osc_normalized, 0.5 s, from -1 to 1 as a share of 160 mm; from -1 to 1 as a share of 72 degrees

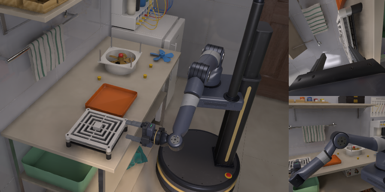R 476 530 110, 96 -27 -5, -5 1 -100, 76. Base. Camera 402 1614 1087, 1 -81 -58, -100 -6 7

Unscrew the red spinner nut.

[0.001, 0.002, 0.090, 0.000, 0.000, 0.000, -0.38, 0.000, 0.000, 0.000]
